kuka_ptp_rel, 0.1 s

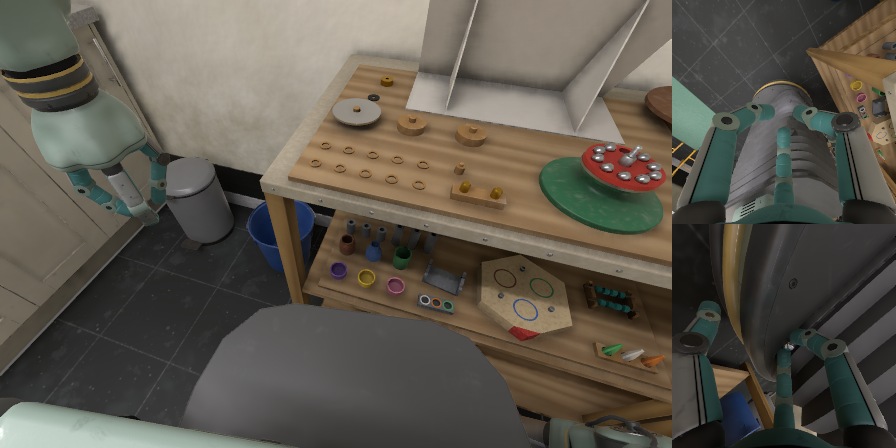R joints 21 34 -96 59 -67 34 44, 172 -167 262, -23 57 -79, -29 73 62, 61, tips 0 -83 146, 14 9 149, -14 9 149. L joints 121 65 -93 129 -108 127 7, 330 301 924, 0 0 -100, 97 -26 0, 25, tips 0 21 146, 18 -10 147, -18 -10 146. Torso joints 177. Base. Head 8 50. Camera 100 11 1209, 63 9 -77, 14 -99 0

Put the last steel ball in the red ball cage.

R: PTP_REL {A1 -0.08, A2 0.45, A3 0.14, A4 0.25, A5 0.09, A6 0.14, A7 -0.34}
R: GRIP(58.3)
L: GRIP(25.1)
